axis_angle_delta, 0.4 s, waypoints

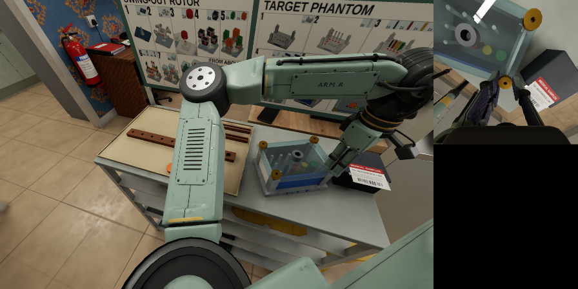R 349 -439 979, 0 1 -100, 10 -100 -1, 25. Base. Head -23 47. Camera 229 -31 1347, 63 -27 -73, -39 -92 0

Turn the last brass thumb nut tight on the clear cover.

rotation: 0.00 0.00 -1.00 52.2; gripper: 1.5
base: 0.0 0.0 0.0
